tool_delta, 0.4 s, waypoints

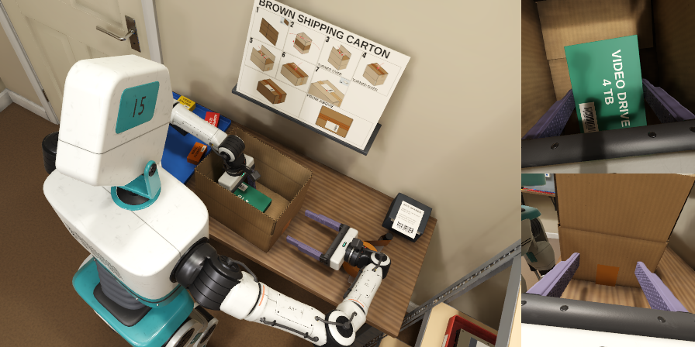R 232 1202 569, -80 24 55, 56 0 83, 100. L 53 1262 688, 17 98 -11, -55 0 -83, 112. Base. Camera 1293, 8 84 53, 100 -9 0

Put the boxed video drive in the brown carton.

R500500500500500501500 L500500499500500500510 B500500500
